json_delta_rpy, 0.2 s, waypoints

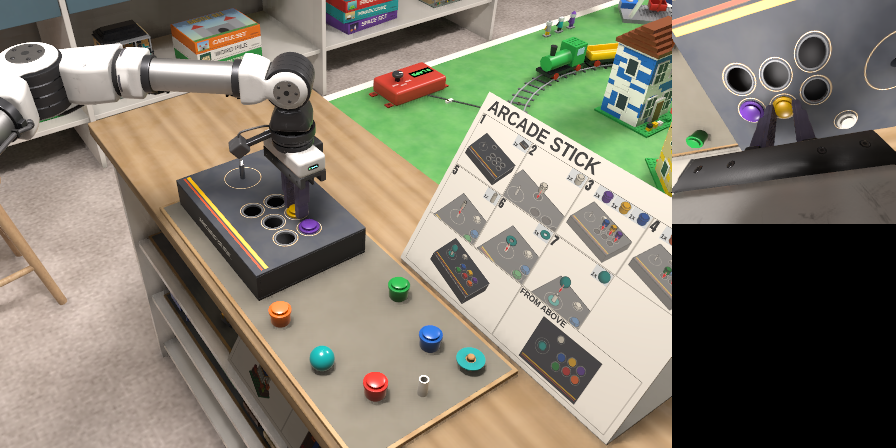R 795 -17 80, 0 0 -100, 14 99 0, 23. Camera 252 -716 773, 51 57 -64, 74 -67 0

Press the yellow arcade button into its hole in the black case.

{"arm": {"position": {"x": -0.7, "y": 0.6, "z": 2.0}, "rotation": {"roll": -0.1, "pitch": 0.5, "yaw": -0.1}, "grip": 0.35}}
